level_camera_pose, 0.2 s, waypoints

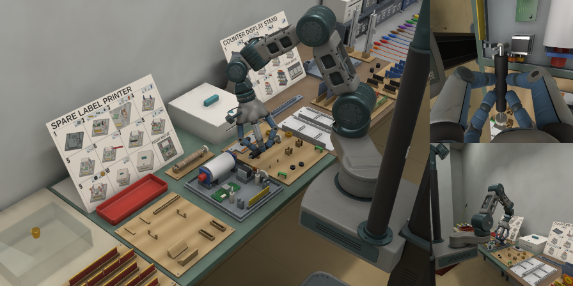R 166 1021 1439, 32 90 -28, -1 30 95, 27, tips 0 -23 156, 23 0 156, 0 23 156, -24 0 156. Base. Camera 1130, 1 58 82, 100 -2 0
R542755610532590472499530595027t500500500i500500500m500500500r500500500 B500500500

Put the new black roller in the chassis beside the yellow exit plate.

R535758582532590472498531595013t500511495i481500490m500480490r519500490
